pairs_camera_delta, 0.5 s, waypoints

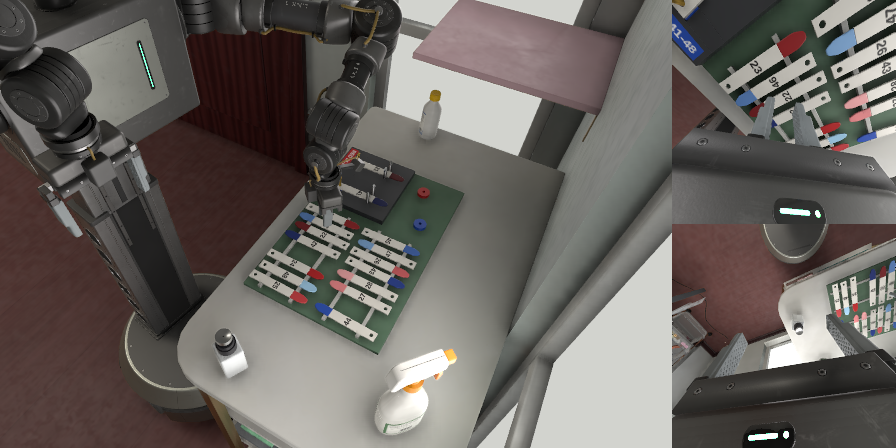R -349 -30 727, -2 64 77, 63 -59 51, 110. L -26 -19 1141, -2 64 77, 29 74 -60, 26. Base. Camera 952, 2 -64 -77

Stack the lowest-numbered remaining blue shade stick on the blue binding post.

R: position x=+0 y=+0 z=+0 | L: position x=-27 y=+49 z=-1 rotation rx=-1.2 ry=+28.9 rz=+34.7 | base forward=+0 left=+0 turn_left=+0.0
